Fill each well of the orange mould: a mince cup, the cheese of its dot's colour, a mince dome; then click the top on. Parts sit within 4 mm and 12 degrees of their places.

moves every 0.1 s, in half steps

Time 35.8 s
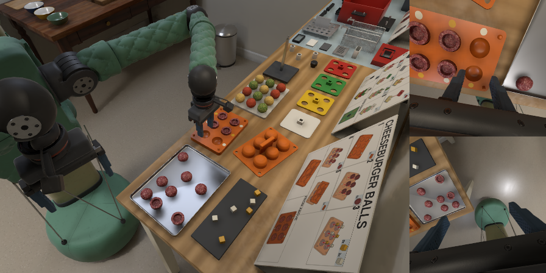C549 R435615314500600500424500435110e325580256 L494670402500600501439501421046e484626528

L453498421
L450496414
L444496407
L440496402e520380375
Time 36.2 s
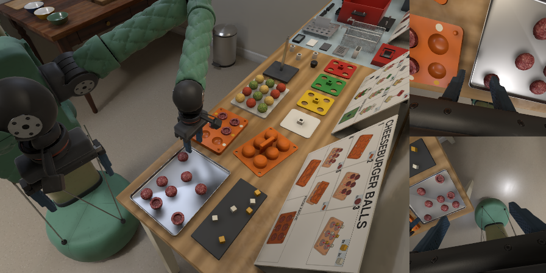C549 R435615315500600500424500435110e325580256 L484670384500600501439501421046e488595511

L442496399e519402371
L441498397e517416364
L442498399e514428365
L440498400e511444363
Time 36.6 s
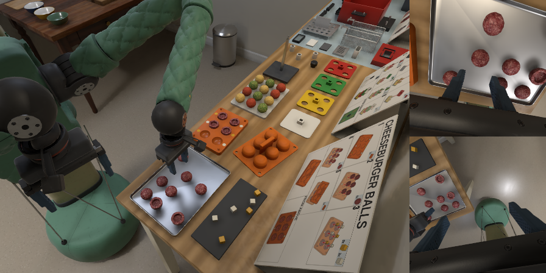C549 R435615315500600500424500435110e325580256 L473671363500600501439501421046e490576485

L440496400e513466369
L440496402e509474370
L447498412e501476382
L454500425e499480397
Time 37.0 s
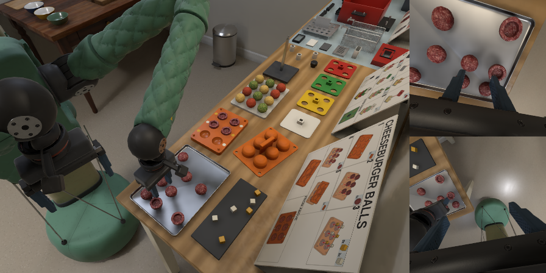C549 R435615314500600500424500435110e325580256 L462671344500600501438501421046e490567460

L465504443e500492419
L477506465e502500444
L488504484e504508468
hold
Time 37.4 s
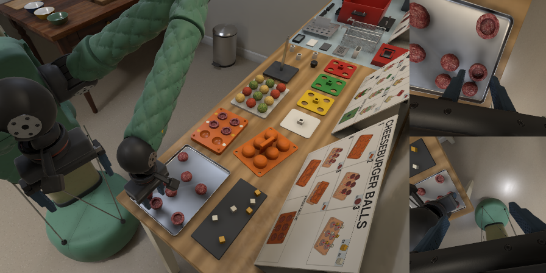C549 R435615315500600500424500435110e325579256 L458672338500600500438500421046e489565449

hold
hold
L498506499
L498514499
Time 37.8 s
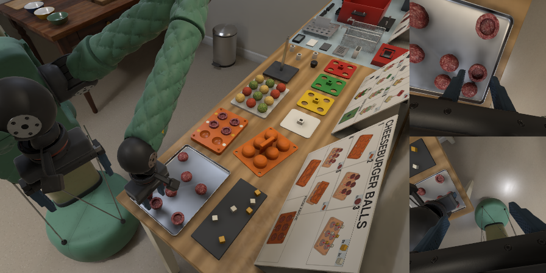C549 R435615315500600500424500435110e325579256 L458673338500600500438500421046e490566449

L498520500
L498518500
L496512501
L496504501
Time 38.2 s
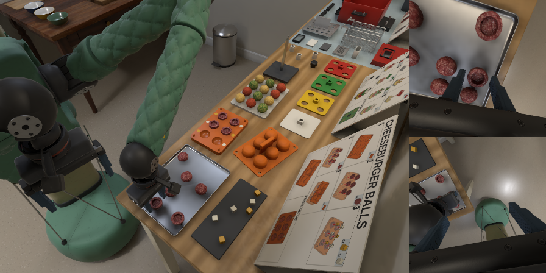C549 R435615315500600500424500435110e325579256 L458677338500600500438500421046e490567447

hold
hold
L498496499500500498487
hold
L498498500500500500500
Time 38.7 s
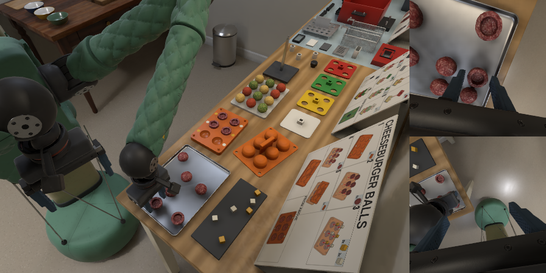C549 R435615315500600500424500435110e325579256 L458677338500600500438500421046e490567447

hold
hold
hold
L496498501500500500496
L496494501
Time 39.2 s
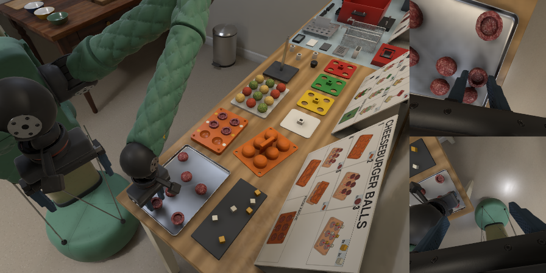C549 R435615315500600500424500435110e325579256 L458677338500600500438500421035e490567447

L496480501
L501464504
L516454523
L534456547
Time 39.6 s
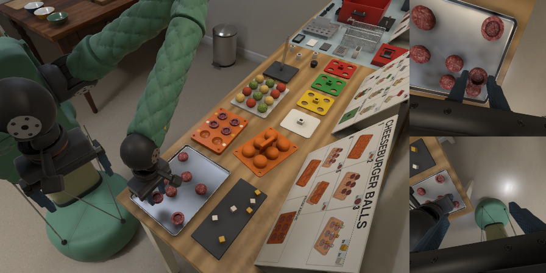C549 R435615314500600500424500435110e325579256 L461670341500600500438500421035e490566452

L550472570e511530586
L560488584e514544596
L568496590e511552602
L568496590e507556601
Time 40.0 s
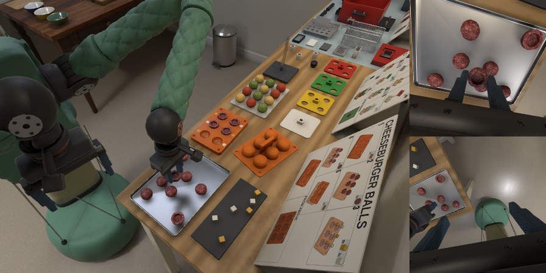C549 R435615315500600500424500435110e325579256 L474668358499600499438499421035e491573475

L566496589e504560598
L566498589e499564595
L568496590e495570596
L567496588e492574591
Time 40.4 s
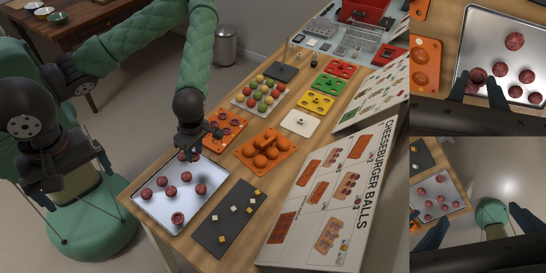C549 R435615315500600500424500435110e325580256 L488668376499600499438499421035e491587498

L567496588e490580585
L565498587e489586579
L561502580e488586569
L550508568
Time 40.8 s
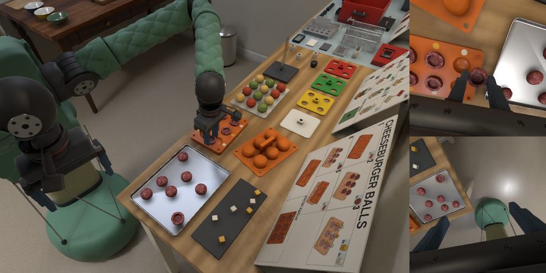C549 R435615315500600500424500435110e325580256 L502669393499600499438499421035e488607517

L534514545
L519516526
L505508511
hold
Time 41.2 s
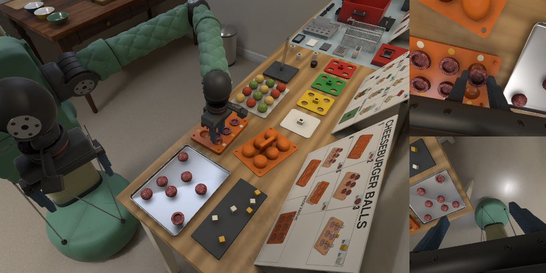C549 R435615314500600500424500435110e324580256 L505672398500600500438500421035e487616523

hold
L498498500
hold
L499506502
L499514502
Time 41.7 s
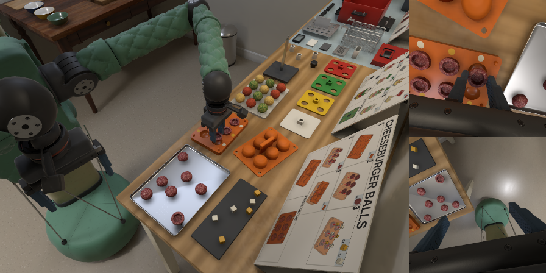C549 R435615315500600500424500435110e325580256 L506672398500600500438500421035e487617523

L499520502
L498518500
L496512501
L496504501500500498511
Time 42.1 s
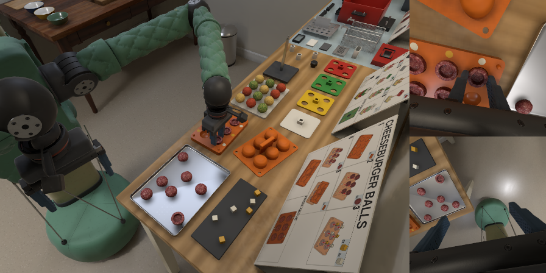C549 R435615315500600500424500435110e325580256 L506677398500600500438500421035e487618523

hold
L498498500
hold
hold
hold
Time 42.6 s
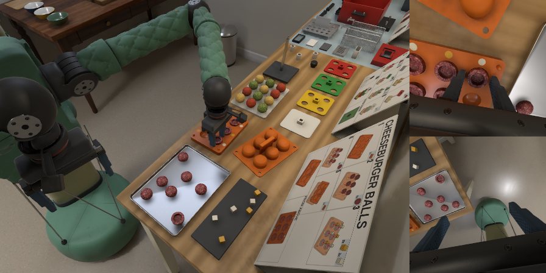C549 R435615315500600500424500435110e325580256 L506677398500600500438500421046e487618523

L496480501
L495464495
L483460467
L472470437e519398429
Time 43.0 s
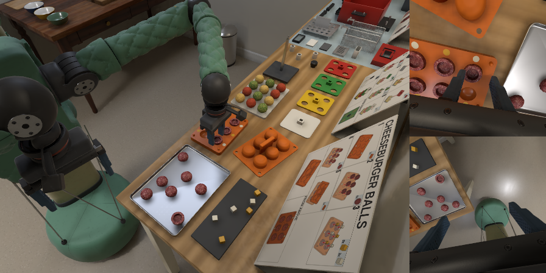C549 R435615315500600500424500435110e324580256 L504672394500600500438500421046e487613521

L461482411e525382401
L457494402e525390385
L453496396e524402374
L454496398
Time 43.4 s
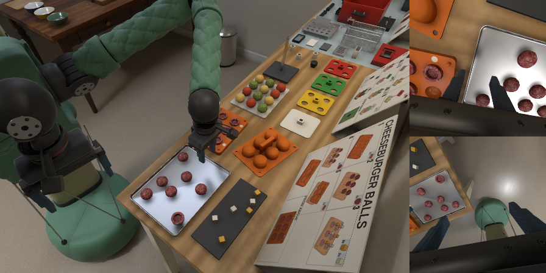C549 R435615314500600500424500435110e325580256 L496671374501600501438501421046e491590500

L454496398
L453498396
L453496394
L455496394e508462368
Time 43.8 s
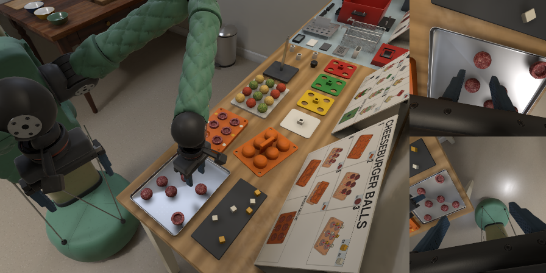C549 R435615315500600500424500435110e325580256 L486671352501600501438501421046e493576475

L455496396e505474373
L456498398
L458498407
L464500422
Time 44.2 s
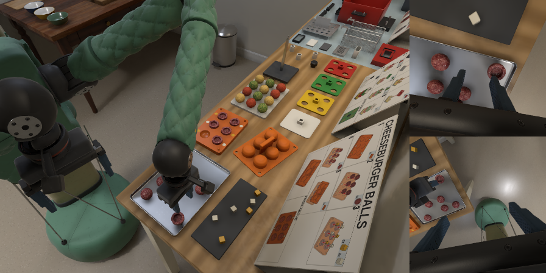C549 R435615314500600500424500435110e325580256 L478671332500600501438501421046e492569452

L474502445
L485504465
L492502484
L495500495
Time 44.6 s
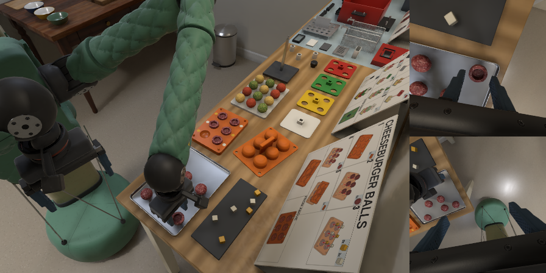C549 R435615315500600500424500435110e325579256 L475672326500600500438500421046e491568442

hold
hold
L496506501
L496514501
L496518501
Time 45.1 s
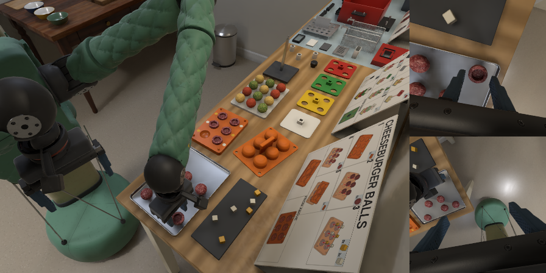C549 R435615315500600500424500435110e325579256 L475674326500600500438500421046e491568441

L496518501
L496512501
L496506501
hold
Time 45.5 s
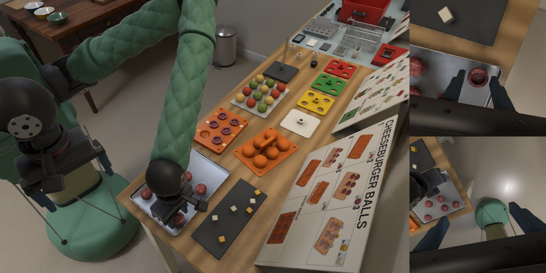C549 R435615315500600500424500435110e325579256 L475677326500600500438500421046e491569440

hold
L498496500500500500487
hold
hold
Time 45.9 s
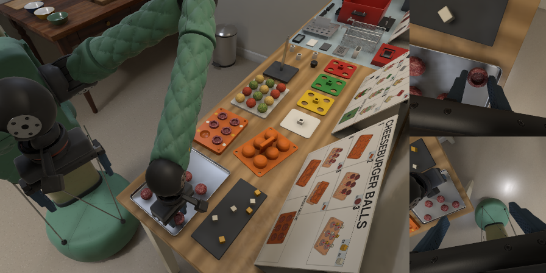C549 R435615315500600500424500435110e325579256 L475677326500600500438500421037e491569440

hold
hold
L498496500500500500496
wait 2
L496482501
L497464505
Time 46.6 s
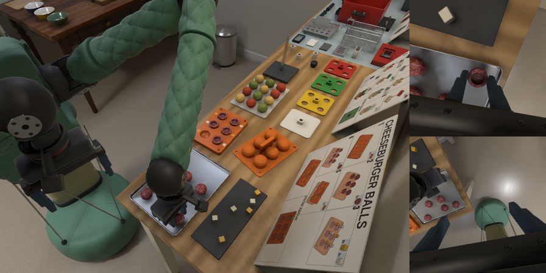C549 R435615315500600500424500435110e325579256 L475676326500600500438500421036e491569441

L502452524e502500526
L508454549e505506552
L516470579e509516578
L520486598
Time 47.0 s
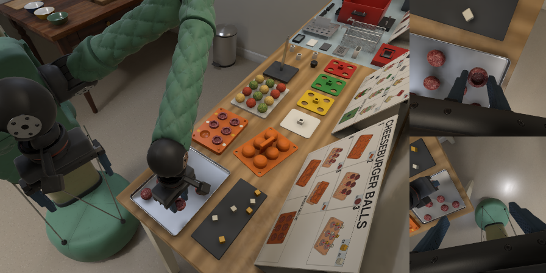C549 R435615315500600500424500435110e325579256 L477668335500600499438500421036e491569454

L522494606
L522496606
L522496606
L522498606e500554605
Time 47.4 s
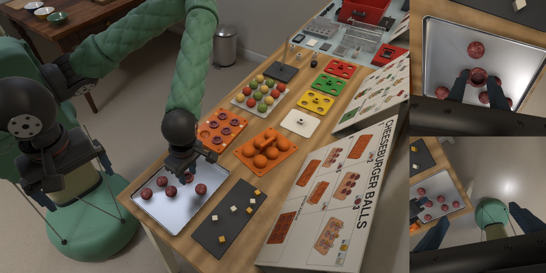C549 R435615315500600500424500435110e325579256 L482668357500600499438499421036e492575478

L522498606e498564608
L522498606e494572607
L523496608e488580608
L523496608e484594609
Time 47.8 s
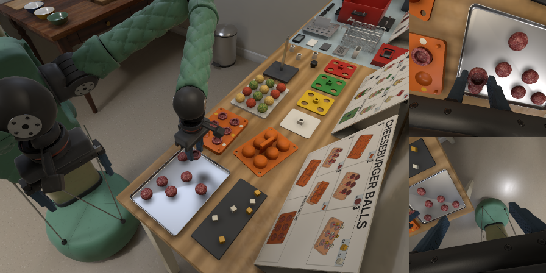C549 R435615315500600500424500435110e325580256 L488668378500600499438499421036e490591503

L522496606e483610603
L521498600e482626591
L519504592
L515508577
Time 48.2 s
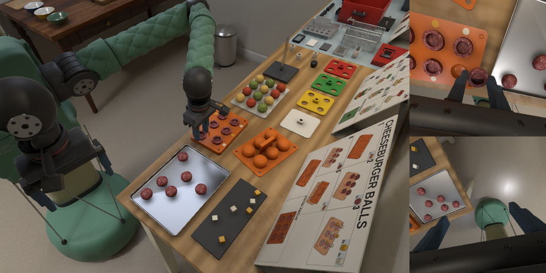C549 R435615315500600500424500435110e325580256 L493669399500600499438499421036e486619525

L512514555
L506516532
L501510514
L497502505
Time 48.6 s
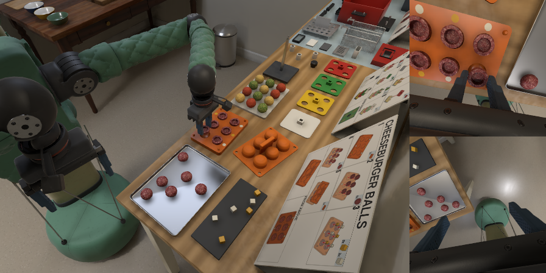C549 R435615315500600500424500435110e324580256 L495672406500600500438500421036e483636530

hold
hold
hold
hold
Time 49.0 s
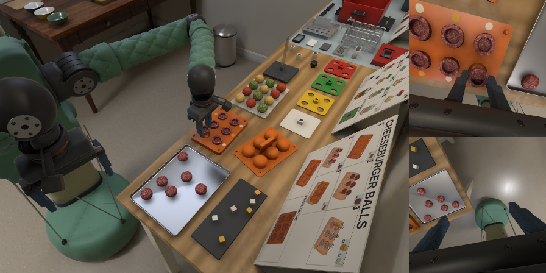C549 R435615315500600500424500435110e325580256 L495672406500600500438500421036e483636530

L499504502
L497514503
L497520503
L496518501
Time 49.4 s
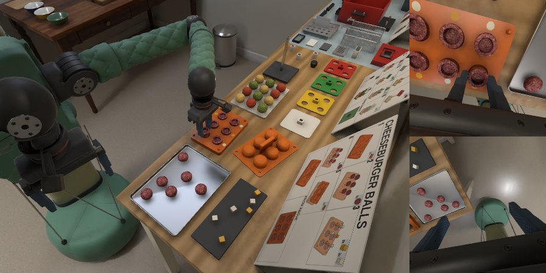C549 R435615315500600500424500435110e325580256 L495675407500600500438500421036e483638531

L498512500
L498506500500500500510
hold
hold
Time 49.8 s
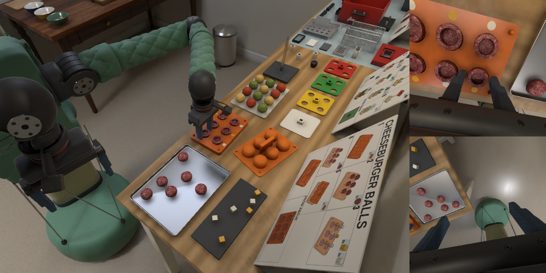C549 R435615315500600500424500435110e325580256 L495677407500600500438500421046e483639531

hold
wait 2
L496480501
L499464496500504500481
L512456472500514500500e517406471
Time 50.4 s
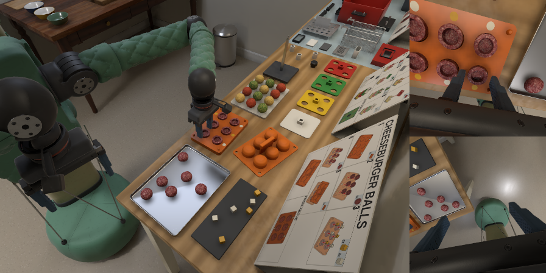C549 R435615315500600500424500435110e325580256 L495674406500600500438500422046e483637531

L526460446500524500500e524352449
L536476423502530500500e530334422
L544488413500534498500
L547494406500536500500
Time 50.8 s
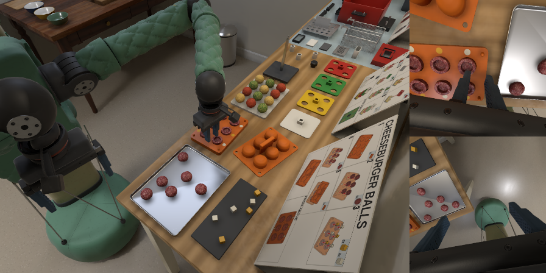C549 R435615314500600500424500435110e325580256 L502669392500600501423501436027e488607517

L550496405498536500500
L551496401498538499500
L549496401498540499500e530442379
L551494399498540499500e529456375
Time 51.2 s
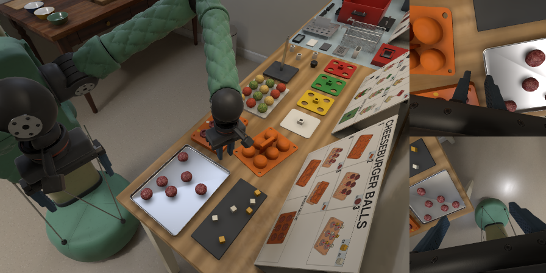C549 R435615315500600500424500435110e325580256 L512669372500600501409500458027e493589494

L553496398498538499500e527470376
L551496401498538499500
L550496403500538498500
L546500412500534498500
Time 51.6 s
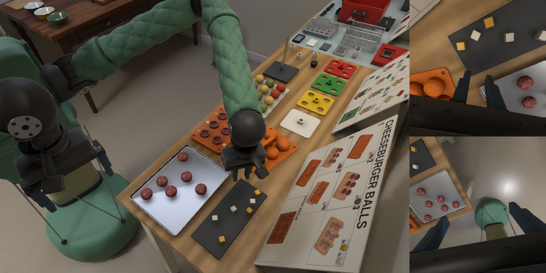C549 R435615314500600500424500435110e325580256 L523669351500600501401500484027e497583471

L540504422498530499500
L530510445498524499500
L517514469498516499500
L507510488500508500500
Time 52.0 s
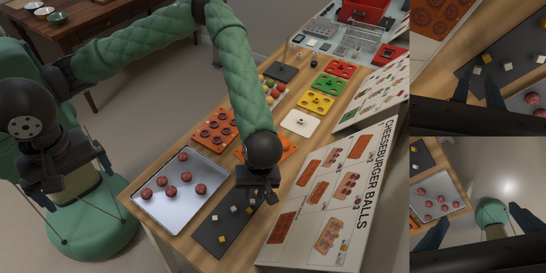C549 R435615315500600500424500435110e325579256 L529672338500600500400500502027e498583458

hold
hold
hold
L496504501500502498500
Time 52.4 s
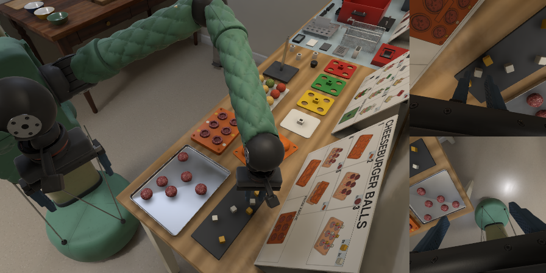C549 R435615315500600500424500435110e325579256 L530673338500600500400500503027e499584457

L496514501
L496518501500502500500
L498516500500502500500
L498510500
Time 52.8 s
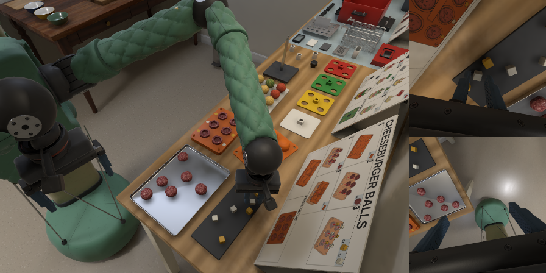C549 R435615315500600500424500435110e325580256 L530676338500600500400500505027e499585456

hold
L498498500
L498496500500500500486
hold
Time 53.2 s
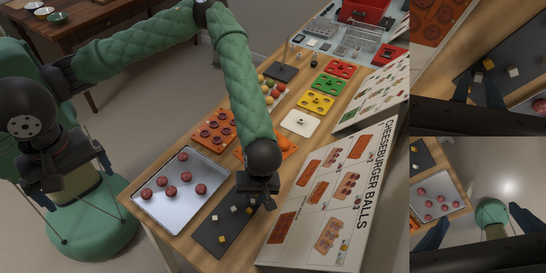C549 R435615315500600500424500435110e325579256 L530677338500600500400500505027e499585456

hold
hold
L496496501500500498497
hold
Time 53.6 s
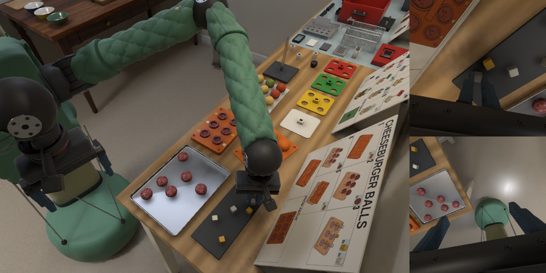C549 R435615315500600500424500435110e325580256 L530677338500600500400500505014e499585456

hold
hold
L498478500
L499458502500502500500
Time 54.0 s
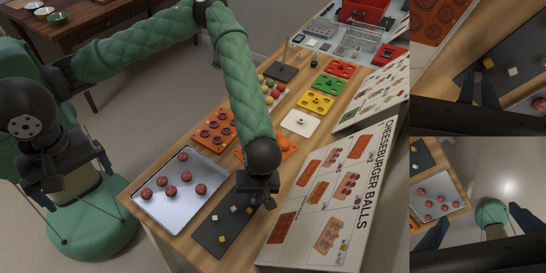C549 R435615315500600500424500435110e325580256 L530675338501600500400501505014e499585456

L496436516500508500500
L492426535500514500500e498498532
L490440568500518500500
L489466597500520500500
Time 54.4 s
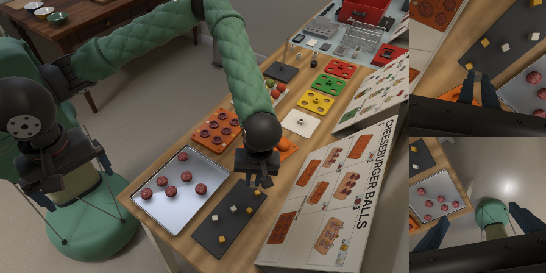C549 R435615315500600500424500435110e325579256 L529663348501600500401501516014e498583466

L489486612500522500500
L487494613500522502500
L487496613502522501500
L487496613502522500500
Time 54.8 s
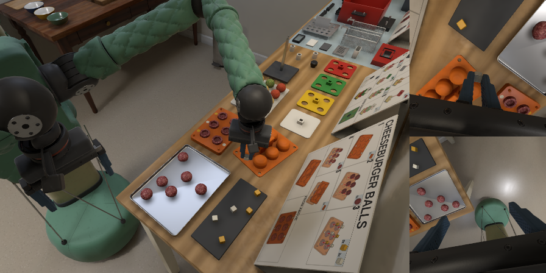C549 R435615315500600500424500435110e325579256 L527662371500600499405501531014e495591490

L486496615500522500500e483576605
L485498615500520500500
L487498614502520500500
L487498614502522500500
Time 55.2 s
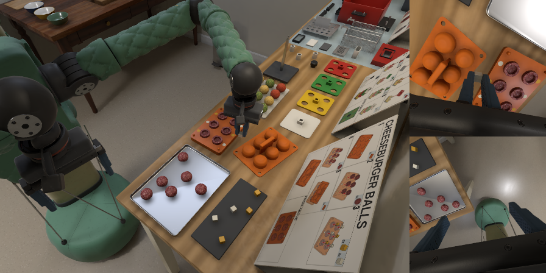C549 R435615315500600500424500435110e325580256 L525662395501600499411501545014e490609514

L486498615502522501500
L486502611502522501500
L489516596502520500500
L490532577502516500500
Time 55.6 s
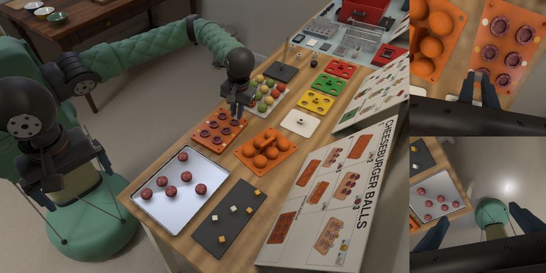C549 R435615315500600500424500435110e324580256 L523665416501600499418501558014e483637531

L493536545502512501500
L495532522502508501500
L496518507
hold
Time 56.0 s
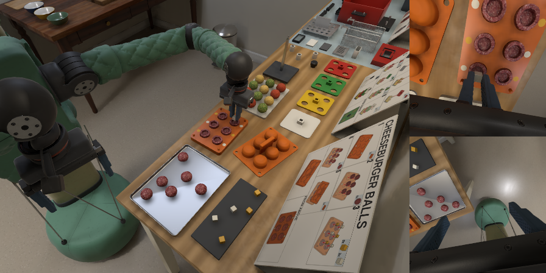C549 R435615314500600500424500435110e324580256 L523671420500600500421500562014e480648534

hold
L498496500
hold
L498504499
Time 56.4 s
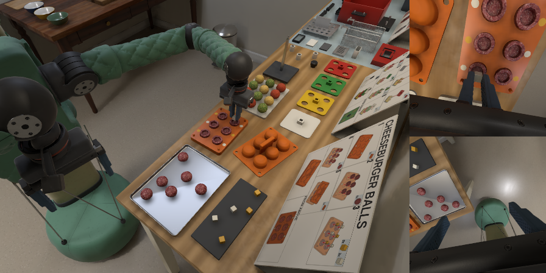C549 R435615315500600500424500435110e325580256 L523671420500600500421500562014e479648535

L496510499
L496514501
L498514500
L498510500
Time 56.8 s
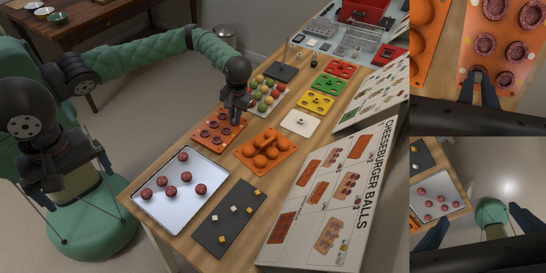C549 R435615315500600500424500435110e325580256 L523675420500600500421500562014e479649535

L498504500500502500513
hold
hold
hold
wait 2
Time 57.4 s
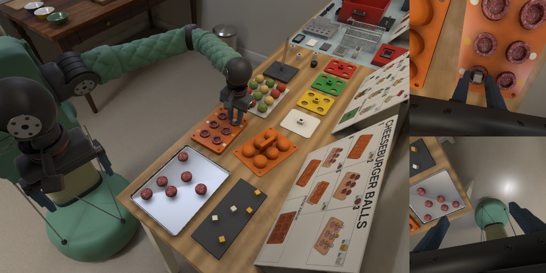C549 R435615315500600500424500435110e325580256 L523675420500600500422500562027e479649535

L496478501500498498500
L497458497500494498500
L500446475500484500500
L506446449500472500500
